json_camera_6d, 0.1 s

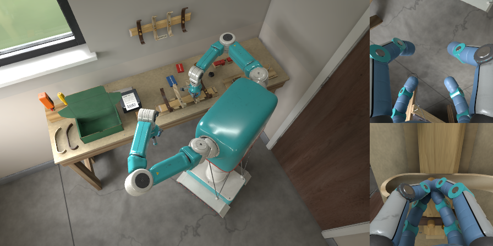R 61 -179 1597, -1 49 87, 37 -81 46, 0, tips 0 -6 124, 7 0 124, 0 7 124, -7 0 124. L -168 76 1278, -1 49 87, 90 -38 22, 56, tips 0 34 123, 35 0 123, 0 -35 123, -34 0 123. Base. Camera 1363, 1 -48 -88
{"right": {"position": [0.061, -0.179, 1.597], "rotation": [-0.931, -0.325, 0.168, 0.366, -0.811, 0.457], "gripper": 0.000, "thumb": [0.000, -0.006, 0.124], "index": [0.007, 0.000, 0.124], "middle": [0.000, 0.007, 0.124], "ring": [-0.007, 0.000, 0.124]}, "left": {"position": [-0.168, 0.076, 1.278], "rotation": [-0.444, -0.785, 0.432, 0.896, -0.383, 0.224], "gripper": 0.056, "thumb": [0.000, 0.034, 0.123], "index": [0.035, 0.000, 0.123], "middle": [0.000, -0.035, 0.123], "ring": [-0.034, 0.000, 0.123]}, "base": [0.000, 0.000, 0.000]}

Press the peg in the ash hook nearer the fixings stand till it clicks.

{"right": {"position": [0.065, -0.198, 1.572], "rotation": [-0.927, -0.334, 0.168, 0.374, -0.808, 0.455], "gripper": 0.009, "thumb": [0.000, -0.014, 0.123], "index": [0.014, 0.000, 0.123], "middle": [0.000, 0.014, 0.123], "ring": [-0.013, 0.000, 0.123]}, "left": {"position": [-0.169, 0.076, 1.278], "rotation": [-0.444, -0.785, 0.431, 0.896, -0.383, 0.224], "gripper": 0.056, "thumb": [0.000, 0.035, 0.123], "index": [0.035, 0.000, 0.122], "middle": [0.000, -0.035, 0.123], "ring": [-0.034, 0.000, 0.123]}, "base": [0.000, 0.000, 0.000]}
